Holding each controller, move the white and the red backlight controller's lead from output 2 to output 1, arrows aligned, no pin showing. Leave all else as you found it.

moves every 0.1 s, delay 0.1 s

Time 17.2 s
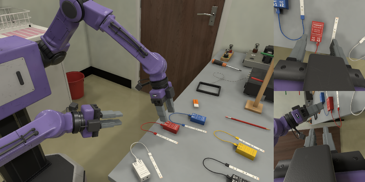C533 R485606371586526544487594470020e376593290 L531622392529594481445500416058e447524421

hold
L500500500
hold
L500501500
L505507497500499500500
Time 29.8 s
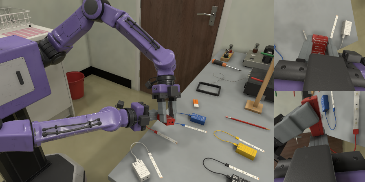C533 R524617389585526545487594470003e403585328 L527613374506581441414474457034e460530443

R499501501
R499501502 L498502504
R499501502
R499501502
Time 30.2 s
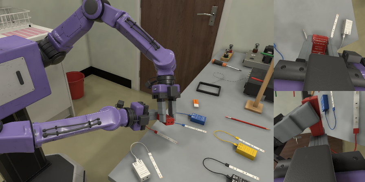C533 R524617390586526544487594470003e403587328 L527614374505581442414474457034e460530443

hold
hold
hold
R499500500500500500517
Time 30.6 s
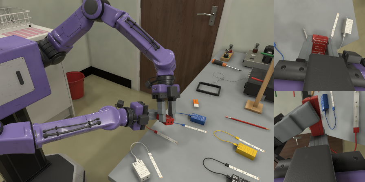C533 R524617390586526544487594470003e403588328 L527614375505582442414474457034e460530443

hold
hold
hold
R498499499
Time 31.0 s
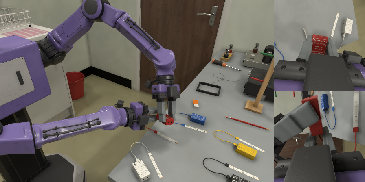C533 R523617390586526544487594470020e403588328 L527614375505582442414474456034e460530443

R487496494e493510481
R473492487e483516462 L500500500
R458487478e474519446 L502501501502498500500
R449483473e467515440 L504503502503495499500
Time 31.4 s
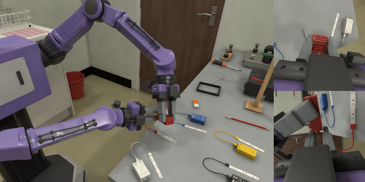C533 R519616388586526544486594470020e401590323 L527614375505582442414474456034e460530443

R450483475 L507507505506491499500
R457486480 L509510508508487499500
R472491488 L512513511511483498500
R486495494 L514515512513480498500
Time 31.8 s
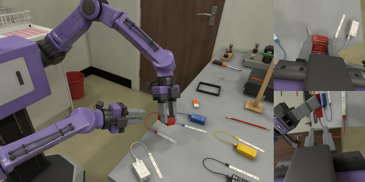C533 R504611380586526543487594470020e391594306 L529616377510585448418478447034e459529440

L516516513514479497500
L517516513515478497500
L517517515514478497500
L515521516514479498500
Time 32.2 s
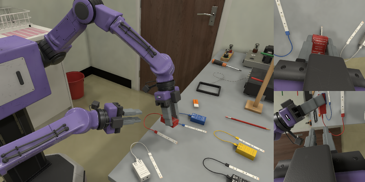C533 R502611379586526544487594470020e389594303 L534621381522591466432489427034e455528429

L512529518511483498500
L510535518508489499500
L506535515504494499500
L503529511
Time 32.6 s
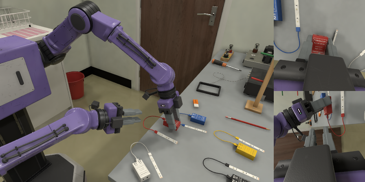C533 R502611379586526544487594470020e389594303 L538630386528594481446499416034e454533418

L501518506
hold
hold
hold
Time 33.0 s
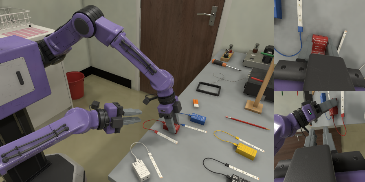C533 R502611379586526544487594470020e389594303 L538636388529594482447500415034e457536417

hold
hold
hold
hold
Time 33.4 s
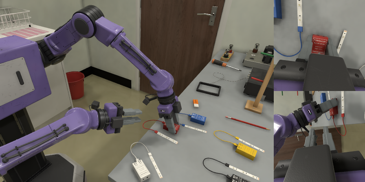C533 R502611379586526544487594470020e389594303 L538636388529594482447500415034e457536417

hold
L500500500500500500514
hold
hold
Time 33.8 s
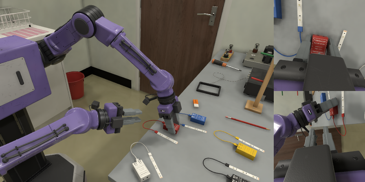C533 R502611379586526544487594470020e389594303 L538636388529594482447500415048e457536417

hold
R499499499500500500530 L499497501
R496497498 L497489502
R493495496500500500540 L494478504
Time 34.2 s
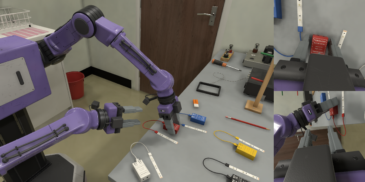C533 R502611379586526544487594470050e389594303 L538636388529594482447500415048e457536418

R490493495500500500540 L491465505
R488491494500500500515 L488455507500500500540
R486490493 L486448508500500500540e473469506
R486490494 L486444509500500500529
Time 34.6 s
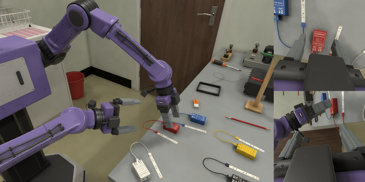C533 R499609378586526544487594470094e387593300 L536626390529594482447500415080e452530419

R487490494 L486443508
R488491494 L487446508
R490492495 L489453507
R492494497 L491464505
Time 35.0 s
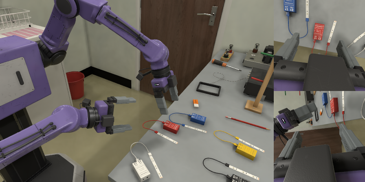C533 R495605376586526544487594470094e385592297 L531608392530594482447500415094e443520422

L495478503
hold
hold
hold
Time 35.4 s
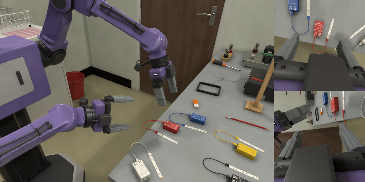C533 R493604375586526544487594470094e383591295 L530601393530594482447500415094e439517424

hold
hold
hold
hold
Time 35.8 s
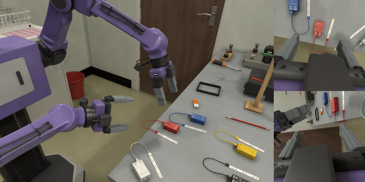C533 R493604375586526544487594470094e383591295 L530601393529594482447500415094e439517424

hold
hold
hold
hold
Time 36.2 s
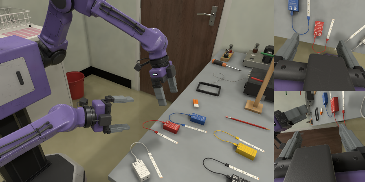C533 R493604375586526544487594470094e383591295 L530601393529594482447500415094e439517424

done
